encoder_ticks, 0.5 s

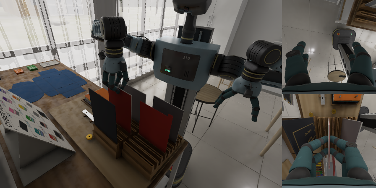R joints 117 33 -94 89 -68 100 67, 476 -125 273, 0 0 -100, -98 18 0, 0, tips 18 -7 130, 19 7 130, -19 6 130, -19 -7 130. L joints 129 91 -95 141 -63 111 -35, 273 299 233, 0 0 -100, 0 -100 0, 112, tips 19 66 131, 19 -66 131, -19 -66 131, -19 66 131. Torso joints 633. Base. Camera 854 209 576, -72 -42 -55, -53 85 5
3374,2424,974,3061,1279,3188,2814,0,18,-7,130,19,7,130,-19,6,130,-19,-7,130,3510,3088,968,3651,1328,3313,1645,112,19,66,131,19,-66,131,-19,-66,131,-19,66,131,633,0,0,2048

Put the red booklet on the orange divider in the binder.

3396,2631,1042,3107,1328,3215,2710,0,18,15,116,19,-25,107,-19,-26,107,-19,25,107,3510,3089,968,3651,1328,3313,1645,112,19,66,131,19,-66,131,-19,-66,131,-19,66,131,633,0,0,2048
